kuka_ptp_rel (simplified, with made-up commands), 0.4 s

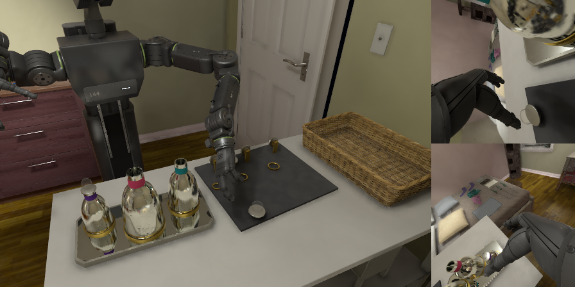R joints 152 80 -120 136 -99 80 -38, 443 -267 376, 55 57 -61, 44 -82 -37, 81, tips 13 -10 103, 18 89 104, 3 90 105, -11 90 102, -24 88 86. L joints 88 40 -105 81 52 -32 -1, 690 205 115, 49 36 -80, -59 81 0, 78, tips 12 6 105, 20 -85 105, 5 -85 105, -8 -33 55, -18 -33 50. Torso joints 702. Base. Camera 1203 -150 673, -73 41 -55, 49 87 0

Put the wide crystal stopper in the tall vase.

R: PTP_REL {A1 -0.47, A2 0.51, A3 -0.47, A4 0.68, A5 -0.96, A6 -0.36, A7 0.34}
L: PTP_REL {A1 -3.23, A2 -1.18, A3 -0.26, A4 -6.58, A5 -0.70, A6 3.90, A7 -0.17}
L: GRIP(77.7)
SET_torso({t1 5.8})
